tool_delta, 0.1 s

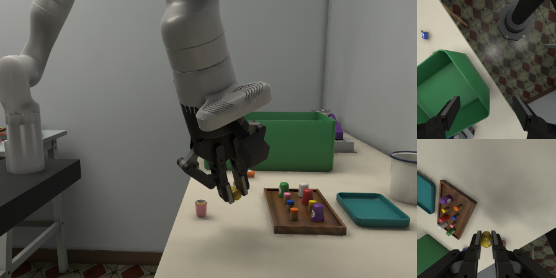R 34 160 504, 23 90 36, -85 37 -38, 17. L -27 66 956, 1 100 -8, -80 5 60, 85. Camera 232, 0 19 98, 100 0 0

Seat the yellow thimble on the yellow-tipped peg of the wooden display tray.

R501486506510511481494 L500500500
